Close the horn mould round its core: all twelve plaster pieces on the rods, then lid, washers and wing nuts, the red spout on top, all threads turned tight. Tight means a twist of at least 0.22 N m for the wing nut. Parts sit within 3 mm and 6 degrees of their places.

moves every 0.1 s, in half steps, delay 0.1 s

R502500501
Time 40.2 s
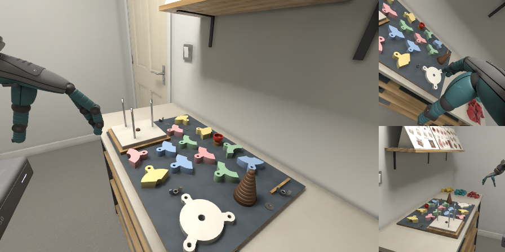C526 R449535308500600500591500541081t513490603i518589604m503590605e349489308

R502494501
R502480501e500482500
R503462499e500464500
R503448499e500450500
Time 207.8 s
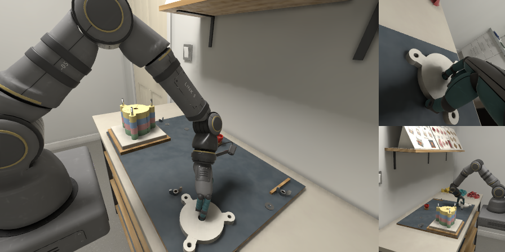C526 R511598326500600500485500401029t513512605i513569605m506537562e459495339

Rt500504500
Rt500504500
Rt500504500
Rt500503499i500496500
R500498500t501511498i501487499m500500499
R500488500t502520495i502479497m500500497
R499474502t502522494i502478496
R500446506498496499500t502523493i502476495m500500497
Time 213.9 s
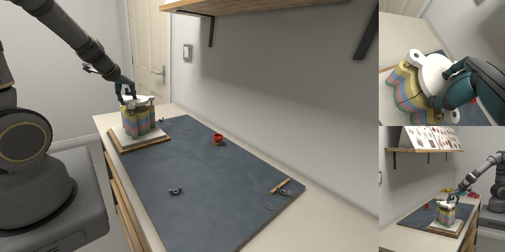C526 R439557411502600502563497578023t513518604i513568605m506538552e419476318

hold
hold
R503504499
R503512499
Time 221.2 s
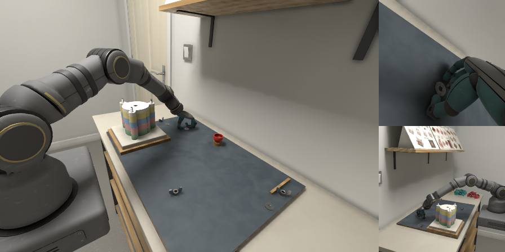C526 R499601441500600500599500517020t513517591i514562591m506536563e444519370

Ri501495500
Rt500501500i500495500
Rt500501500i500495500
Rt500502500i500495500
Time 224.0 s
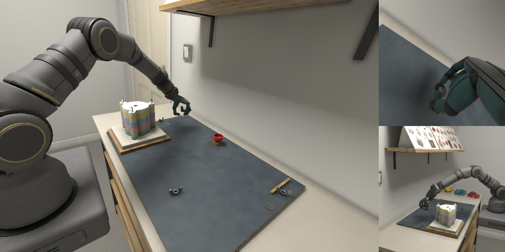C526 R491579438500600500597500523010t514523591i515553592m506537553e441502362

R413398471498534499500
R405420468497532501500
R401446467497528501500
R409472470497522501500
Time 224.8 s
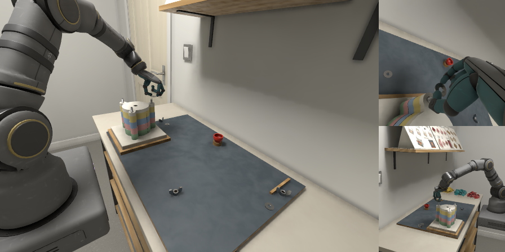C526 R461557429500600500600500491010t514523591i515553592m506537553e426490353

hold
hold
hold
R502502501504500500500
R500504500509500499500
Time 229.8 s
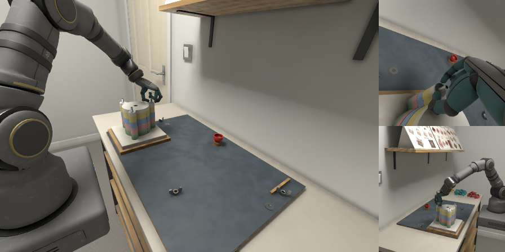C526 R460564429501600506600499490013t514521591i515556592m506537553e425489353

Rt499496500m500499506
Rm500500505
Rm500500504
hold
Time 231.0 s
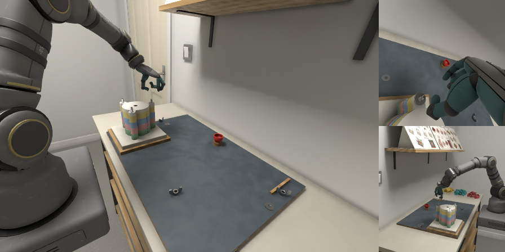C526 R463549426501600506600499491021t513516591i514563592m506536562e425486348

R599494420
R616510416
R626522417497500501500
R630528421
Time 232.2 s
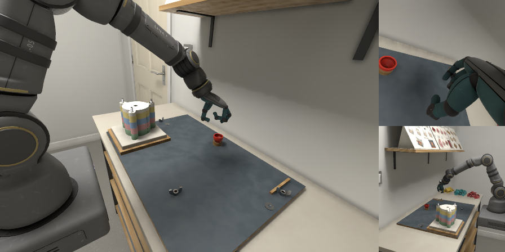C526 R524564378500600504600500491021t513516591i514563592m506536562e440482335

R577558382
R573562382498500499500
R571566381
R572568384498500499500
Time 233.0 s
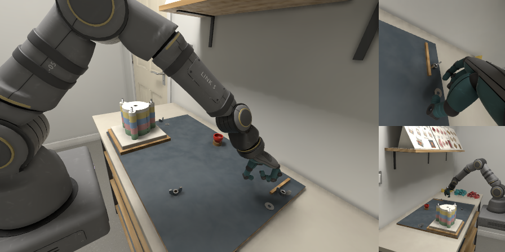C526 R552588336500600501600500490021t513516591i514563592m506536562e462493327

R534542466
R517528483
R507514494
hold
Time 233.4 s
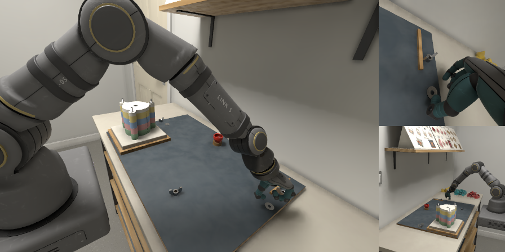C526 R558595330500600500600500490021t513516591i514563592m506536562e470500324

hold
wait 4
R497498501
hold
hold
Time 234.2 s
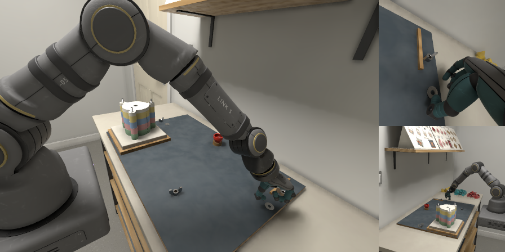C526 R558596330500600500600500490021t513516591i514563592m506536562e470500324

hold
R500506500
R500510500
R500518500
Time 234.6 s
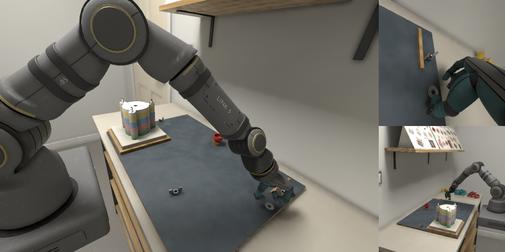C526 R557596330500600500600500490021t513516591i514563592m506536562e470500324

R500522500
R498524499
R498520499
R500514500
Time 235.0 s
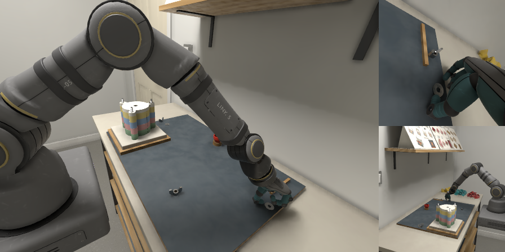C526 R557600330500600500600500490021t513516591i514563592m506536562e471502325

hold
R500504500
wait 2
Rt500503499i500497500
Rt501505500i501495500
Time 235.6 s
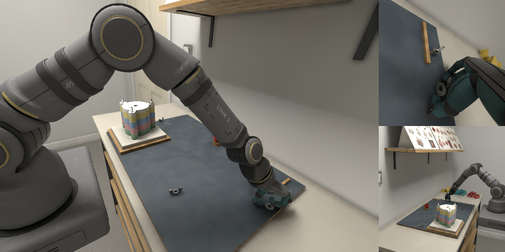C526 R557601330500600500600500490021t513516591i514563591m506536562e472503326

Rt501505500
R498502499499500502500i501495500
Rt500502500i500495500
hold
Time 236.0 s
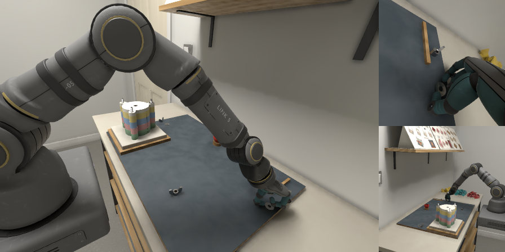C526 R557601330500600500600500490014t514521591i514559591m506536562e472503326

Rt500502500i500496501
Rt500503500i500496501
Ri500496501
Rt501503500i501495500
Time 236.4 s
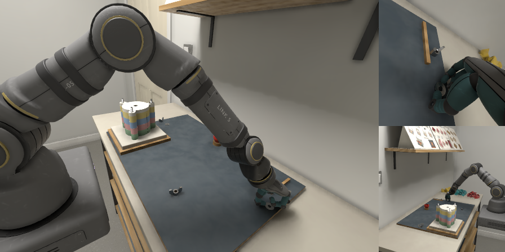C526 R557601330500600500600500490009t514523591i515554592m506536562e472503326

Rt500500499i500498499
Rt500502498i501496498m500500499
Rt500505497i501494497m500500497
hold
R500502500500498500500t501506498i501493498m500500497
R500504500500486500500m500500497
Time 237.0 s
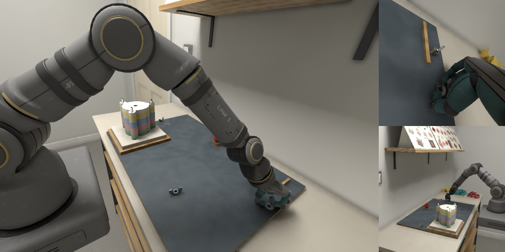C526 R557601330500600500600500490009t514523590i515554591m506536560e472503326

R500504500500474500500
R500504500499466502500i501493497m500500497
R500504500499464502500
R500500500500474500500
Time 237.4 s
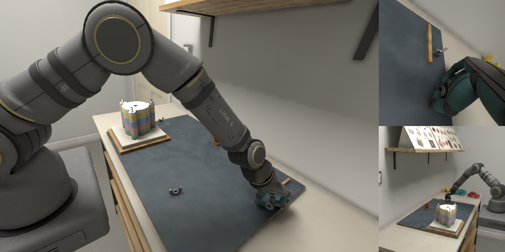C526 R557601330500600500600500503009t515523591i515554592m506536557e473503319

R500496500t499506498m500500498
R500490500
R499484502
R494478504t500507497m500501499
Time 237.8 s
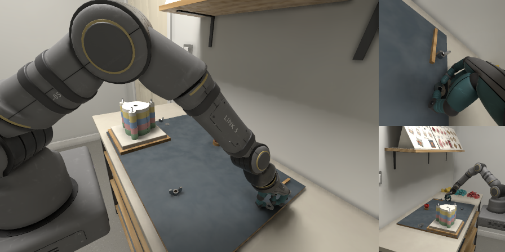C526 R557601330500600499599500514009t515523591i515553592m506536554e473503312

R488474510500502500500
R470462527500506500500
R452448548500510500500
R434434573500516500500
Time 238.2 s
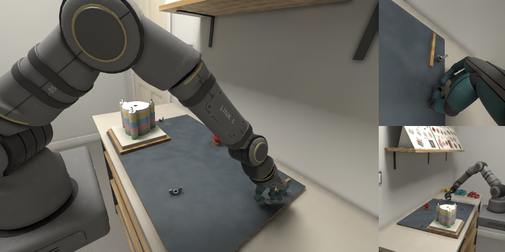C526 R555596332500600500599500513010t514523591i515553592m506537553e470499314

R426428594500518500500e419442578
R424426610500520500500
R427430620499520502500
R425434624499520502500
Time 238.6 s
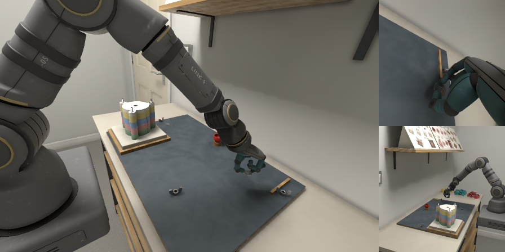C526 R542584348501600500600499502010t514523591i515553592m506537553e456488328

R421440624499518502500
R412446619500518500500
R405452614500516500500
R395456608500516500500
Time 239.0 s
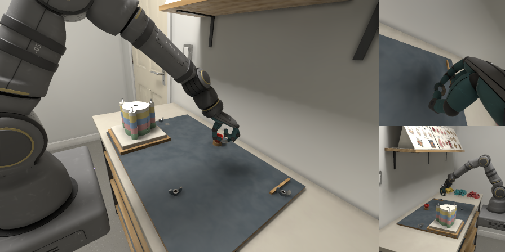C526 R527572371500600500600500490010t514523591i515553592m506537553e444484336

R388460599499516502500
R377464588499516502500
R370466579499514502500
R363468568499514502500
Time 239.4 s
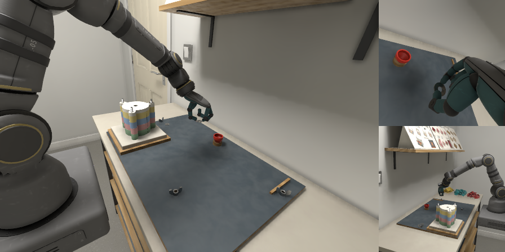C526 R507564390500600500598500480010t514523591i515553592m506537553e435482339

R358472557499516502500
R353476543500516500500
R351480527500516500500
R350484512499518502500
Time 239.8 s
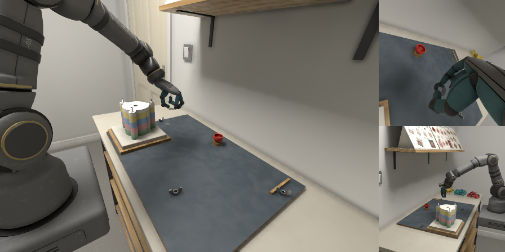C526 R480559401501600501595500470010t514523591i515553592m506537553e427481339

R357488499499518502500
R381498493497516501500
R410504489497512501500
R445508492
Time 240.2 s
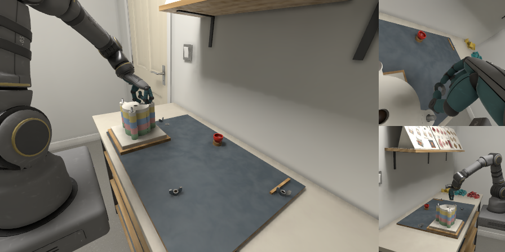C526 R454556402501600501592499460010t514523591i515553592m506537553e422480337

R474508495
R493506497
hold
hold
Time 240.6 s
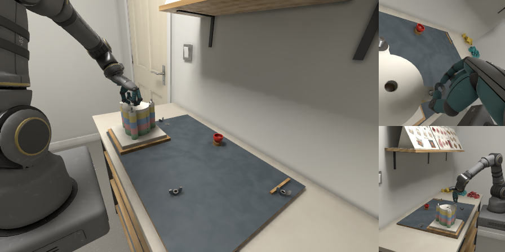C526 R446558401501600500590499457010t514523591i515553592m506537553e420480338

hold
hold
hold
R504500500
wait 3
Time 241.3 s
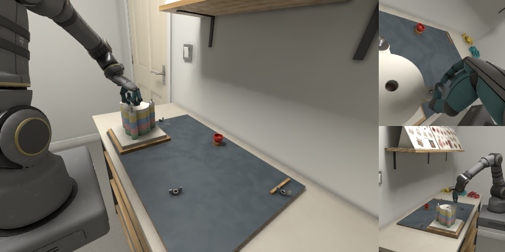C526 R446558401500600500590500457010t514523591i515553592m506537553e420480338

R503500497504502501500
R503502497506500500500
R501504496509500499500
R501506496510500497500
hold
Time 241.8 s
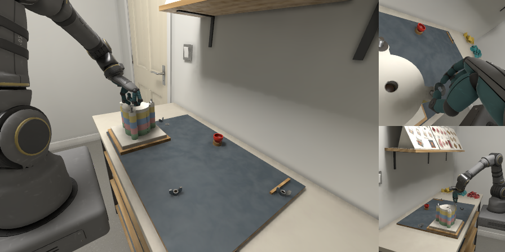C526 R447559401500600503590501457010t514523591i515553592m506537553e420480337

R503504499
hold
hold
hold
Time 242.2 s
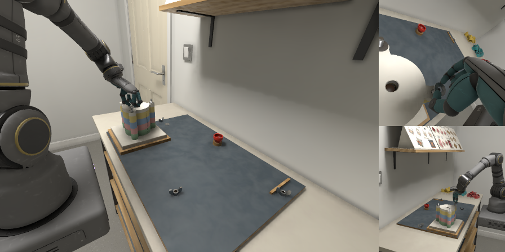C526 R447560401501600506590501457010t514523591i515553592m506537553e420479336

hold
hold
R500498500
hold
hold
R503500499
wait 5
R503500499
R503502499
hold
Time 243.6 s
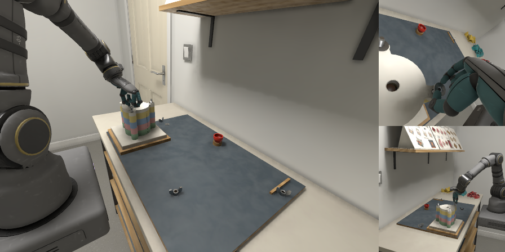C526 R446560401501600506590501457010t514523591i515553592m506537553e420479336

R503502499
R503502499
hold
hold
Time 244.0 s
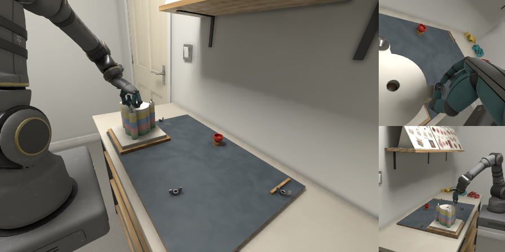C526 R446560401501600506590501457010t514523591i515553592m506537553e420480336

hold
R503500499
R503504499
R501508498
R501512498
R501514498
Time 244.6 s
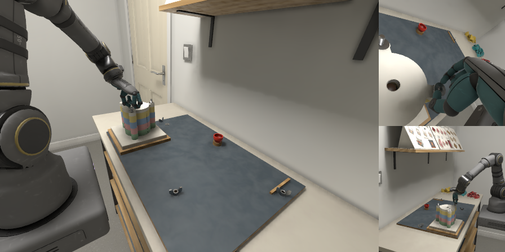C526 R447561401501600506590501457010t514523591i515553592m506537553e420480337

R503514499
R503510499
R503506499
hold
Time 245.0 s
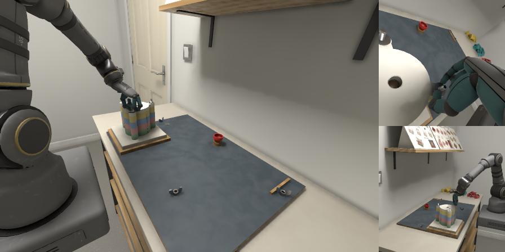C526 R446564401501600506590501457010t514523591i515553592m506537553e420480338

hold
hold
Rt500504498i501497499
Rt501500500i500499500
Rt500499500i500501500
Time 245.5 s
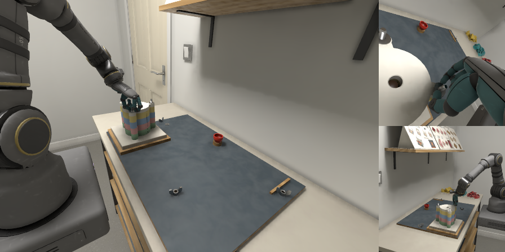C526 R446564401501600506590501457010t514523591i515553592m506537553e420480338

Rt500498500i500502500
Rt499497500i499503500
Rt499493500i499508500m500499504
Ri499508500m500500505
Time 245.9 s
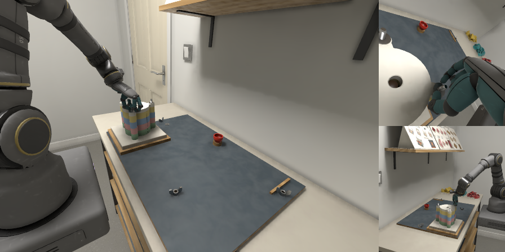C526 R446564401501600506590501457012t515521591i515555592m506537553e420480338

Rm500500505
Rm500500505
Rm500500504
R502494501
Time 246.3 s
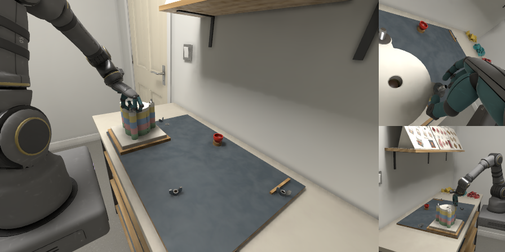C526 R446564401501600506590501457022t514515591i514563592m506537559e420480338

R504486501
R510470512500494500500
R520454531500488500500m500500501
R535448560497480501500
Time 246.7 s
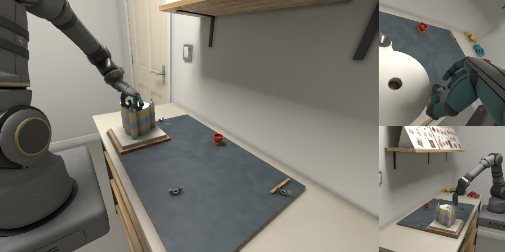C526 R447563401501600506590501457022t514515591i514563592m506537562e420480337

R549450589495470502500
R562464613493462502500
R569482627493456502500
R571508628494456500500
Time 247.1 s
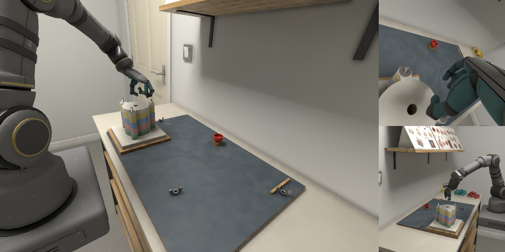C526 R455553416499600502597501474022t514515591i514563592m506537562e423483344

R567538622494458500500
R557570603494464498500
R547602584496470499500
R535626565499476497500
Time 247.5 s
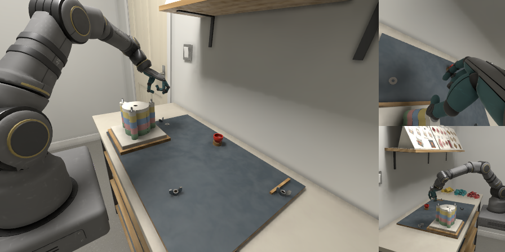C526 R467558439499600496600501500022t514515591i514563592m506537562e428497361

R530640552501480498500
R521636540500484500500
R516622530500490500500
R512594519502494501500
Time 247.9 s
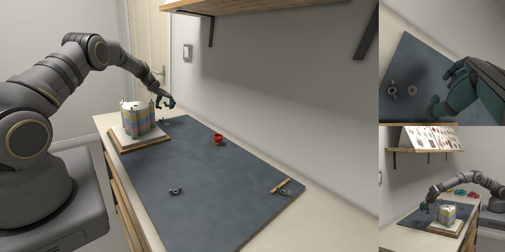C526 R472582449501600494599500513022t514515591i514563592m506537562e432513371

R507562511503496499500
R503534503
hold
hold
